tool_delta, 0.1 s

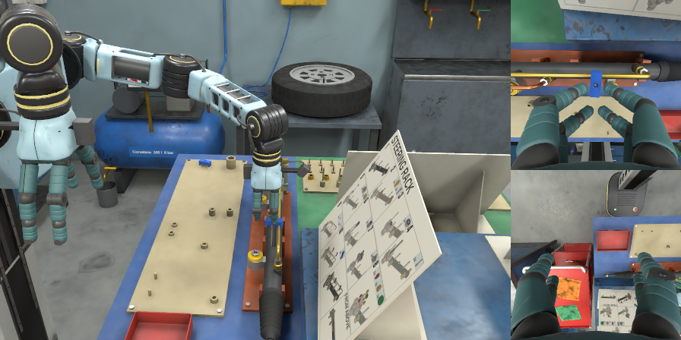R -252 347 547, 0 100 0, 6 0 100, 112, tips 19 -66 131, 19 66 131, -19 66 131, -19 -66 131. L 24 603 911, 0 100 0, -5 0 -100, 21, tips 19 18 131, 19 -19 131, -19 -11 129, -19 11 129. Base. Camera 757, 0 47 88, 100 0 0

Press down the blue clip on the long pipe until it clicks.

R500500500500500500500 L500500497500500500501t500500500i500500500m500493502r500507502 B500500500
